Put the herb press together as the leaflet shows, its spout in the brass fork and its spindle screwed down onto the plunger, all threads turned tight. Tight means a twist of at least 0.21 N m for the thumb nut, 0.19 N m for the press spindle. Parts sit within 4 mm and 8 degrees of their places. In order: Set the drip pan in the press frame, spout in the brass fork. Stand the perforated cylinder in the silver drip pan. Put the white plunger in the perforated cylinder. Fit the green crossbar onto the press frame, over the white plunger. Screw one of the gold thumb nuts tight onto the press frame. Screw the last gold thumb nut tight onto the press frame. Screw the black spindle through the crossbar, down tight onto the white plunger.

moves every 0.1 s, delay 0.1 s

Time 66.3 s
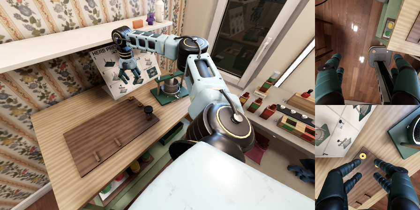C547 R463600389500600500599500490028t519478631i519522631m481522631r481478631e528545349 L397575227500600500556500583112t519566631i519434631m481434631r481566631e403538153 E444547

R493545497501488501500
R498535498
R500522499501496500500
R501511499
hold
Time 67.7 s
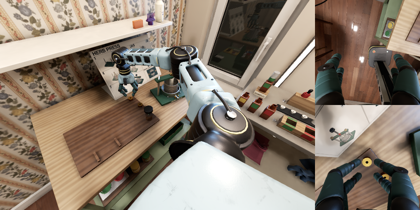C547 R459618388500600500600500507028t519478631i519522631m481522631r481478631e524551349 L397575227500600500556500583112t519566631i519434631m481434631r481566631e403538152 E444547

R501515498
R501523498e495505500
R500526498t500505500i500495500m500496500r500505500
R501524499
R500520499t500505500i500495500m500496500r500506500
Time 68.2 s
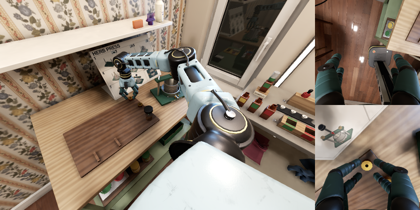C547 R459626388501600500600499507022t519481631i519519631m481520631r481481631e522553349 L397575227500600500556500583112t519566631i519434631m481434631r481566631e403538152 E444547

R500512499500500501500t500505500i500495500m500496500r500506500
R501506499t500505500i500495500m500496500r500506500
R501502499t500505500i500495500m500496500r500506500
Rt500506500i500495500m500496500r500506500
Rt500506500i500495500m500496501r500506500
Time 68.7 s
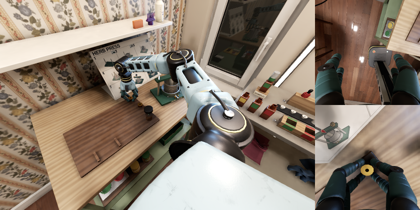C547 R459629388500600500600500507010t519487631i519513631m481515631r481488631e522554349 L397575227500600500556500583112t519566631i519434631m481434631r481566631e403538152 E444547

Rt500506500i500495500m500496501r500506500
Rt500501500i500494500m500496501r500506500
Ri500493499m500500499
Rt500503499i500497499m500497499r500503499
Rt500507497i500493496m500492496r500508496
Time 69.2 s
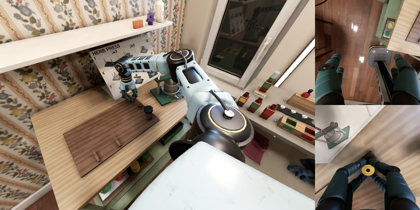C547 R459629388500600500600500507004t519490632i519510632m481513632r481492633e522554349 L397575227500600500556500583112t519566631i519434631m481434631r481566631e403538153 E444547

Rt500511496i500488494m500486495r500513493
Rt500511495i500483492m500483493r500517491
hold
hold
R501488499
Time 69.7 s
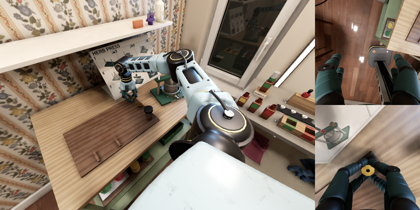C547 R459629388500600500600500507000t520495630i519508631m481509631r481494631e522554349 L397575227500600500556500583112t519566631i519434631m481434631r481566631e403538152 E444547

R502477500
R508463504500496500500
R516454509500491500500
R528450517500485500500
R539449524500479500500
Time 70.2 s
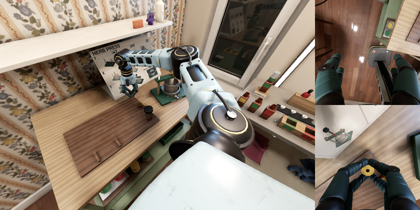C547 R462617391500600500599500514000t520495630i519508631m481509631r481494631e527550349 L397575227500600500556500583112t519566631i519434631m481434631r481566631e403538152 E444547

R548452528500474500500
R555455530500471500500
R559459529500470499500
R562461529500469499500
R565465527500468499500
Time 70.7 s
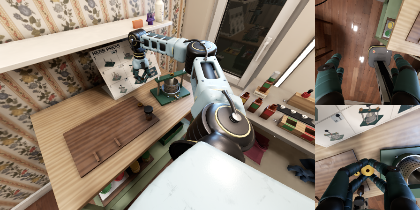C547 R480601401499600500589501545000t520495630i519508631m481509631r481494631e536547349 L397575227500600500556500583112t519566631i519434631m481434631r481566631e403538152 E444547

R567468525500467499500
R570471522500467500500
R572474520500466500500
R574476517501466500500
R575479515501465499500
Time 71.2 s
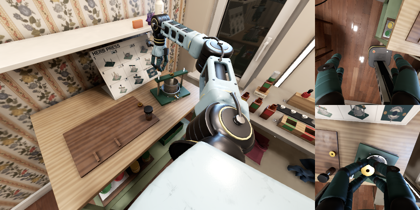C547 R508589411499600500558501581000t520495630i519508631m481509631r481494631e548546346 L397575227500600500556500583112t519566631i519434631m481434631r481566631e403538152 E444547

R576482512501465499500
R575484510500464499500
R570486507500466499500
R563489504500470499500
R550491502500476499500
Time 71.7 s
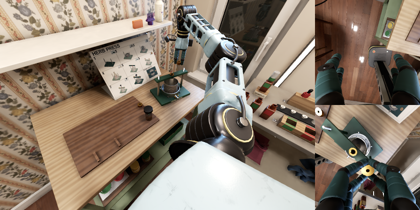C547 R533583415499600500520500598000t520495630i519508631m481509631r481494631e555547344 L397575227500600500556500583112t519566631i519434631m481434631r481566631e403538152 E444547

R538494501500482499500
R524496500501488499500
hold
hold
hold
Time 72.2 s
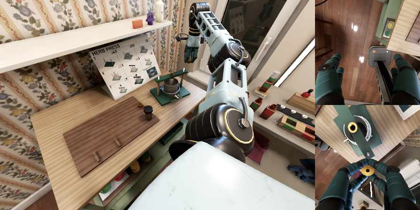C548 R545584414499600500501500600000t520495630i519508631m481509631r481494631e557549341 L396577226500600500557500582112t519566631i519434631m481434631r481566631e401541152 E444547

R501498499500500499500
hold
hold
R500499498
hold
hold
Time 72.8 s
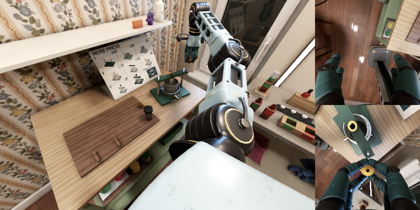C547 R546582416500600500500500600000t520495630i519508631m481509631r481494631e557547343 L397575227500600500556500583112t519566631i519434631m481434631r481566631e403538152 E444547

R495503499
R489508499
R485513500
R485516499
R488516499
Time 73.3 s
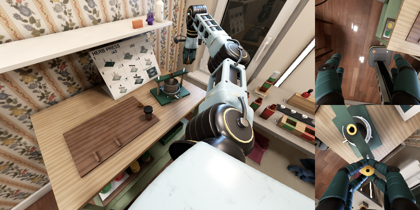C548 R542587415501600500500500600000t520495630i519508631m481509631r481494631e557549342 L396577226500600500557500582112t519566631i519434631m481434631r481566631e401541152 E444547

R493514499
R497509499
hold
R500501498
hold
